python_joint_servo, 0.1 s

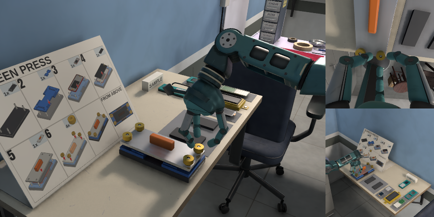R joints -8 17 80 38 -86 107, 484 126 927, 0 0 -100, -13 -99 0, 39, tips 0 -28 152, 24 14 153, -24 14 152. Torso joints 839. Base. Camera 81 675 1392, 61 -62 -49, -70 -71 3
arm.servo_j([-0.143, 0.305, 1.397, 0.668, -1.502, 1.861])
arm.gripper.move(0.039)
arm.move_thumb(0.000, -0.028, 0.152)
arm.move_index(0.024, 0.014, 0.153)
arm.move_middle(-0.024, 0.014, 0.152)
torso.move(0.839)
base.move(0.000, 0.000, 0.000)

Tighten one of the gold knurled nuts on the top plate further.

arm.servo_j([-0.147, 0.429, 1.219, 0.696, -1.734, 1.494])
arm.gripper.move(0.040)
arm.move_middle(-0.024, 0.015, 0.152)
